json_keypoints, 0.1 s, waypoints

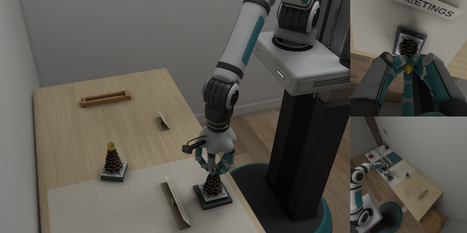R 479 385 119, 0 0 -100, -56 -83 0, 16, tips 0 -15 146, 13 -3 146, 8 14 146, -11 13 147, -15 -6 147. Base. Camera 785 1111 891, -20 -77 -60, -97 25 0
{"arm": {"points": [479.7, 385.5, 239.4, 489.3, 400.1, 119.3, 469.0, 370.2, 119.5], "thumb": [0.0, -14.8, 146.5], "index": [13.3, -3.1, 145.7], "middle": [8.4, 13.8, 146.1], "ring": [-11.5, 13.0, 146.8], "little": [-15.2, -6.3, 146.6]}, "base": [0.0, 0.0, 0.000]}

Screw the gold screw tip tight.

{"arm": {"points": [479.5, 385.0, 240.1, 485.0, 393.4, 120.1, 473.0, 375.8, 120.2], "thumb": [0.0, -1.4, 139.0], "index": [0.8, 4.1, 137.5], "middle": [-1.6, 2.3, 137.5], "ring": [-2.3, -5.4, 135.2], "little": [3.3, -0.8, 135.6]}, "base": [-0.2, -0.6, 0.000]}
